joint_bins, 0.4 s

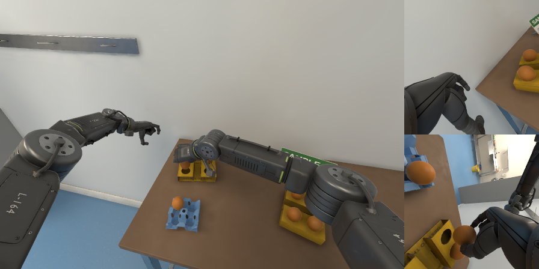R joints 77 10 -87 73 73 -39 -42, 607 121 106, 56 6 -82, -11 99 0, 21, tips 12 17 104, 13 63 105, 5 38 53, -8 36 47, -18 35 43. L joints 93 28 -139 31 9 44 114, 728 286 110, 12 -27 -96, -84 48 -24, 38, tips 12 -5 96, 13 -74 97, 5 -37 63, -8 -34 56, -18 -33 50. Torso joints 733. Base. Camera 143 10 570, 81 8 -58, 10 -100 0

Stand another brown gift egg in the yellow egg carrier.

127 123 128 120 122 129 134 20 128 128 128 128 128 128 128 128 128 128 128 128 128 128 128 128 128 128 128 128 128 128 120 128 128 128 128 128 128 128 128 128 128 128 128 128 128 128 128 128 128 128
